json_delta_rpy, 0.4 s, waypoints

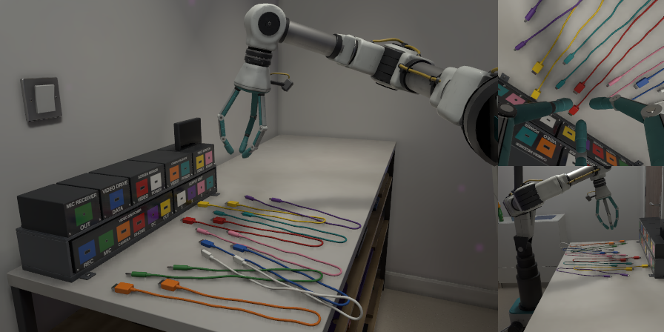R 576 -308 189, 22 1 -98, -8 100 0, 26, tips 0 -19 200, 17 10 200, -17 10 200. Base. Camera 199 548 393, 37 -89 -25, -93 -38 -1

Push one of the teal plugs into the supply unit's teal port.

{"arm": {"position": {"x": -3.3, "y": -49.2, "z": -17.2}, "rotation": {"roll": -3.0, "pitch": -0.7, "yaw": -1.8}, "thumb": {"thumb_x": 0.0, "thumb_y": -0.2, "thumb_z": 0.0}, "index": {"index_x": 0.2, "index_y": 0.2, "index_z": 0.1}, "middle": {"middle_x": -0.3, "middle_y": 0.2, "middle_z": 0.1}}, "base": {"forward": 0.0, "left": -0.1, "turn_left": 0.0}}
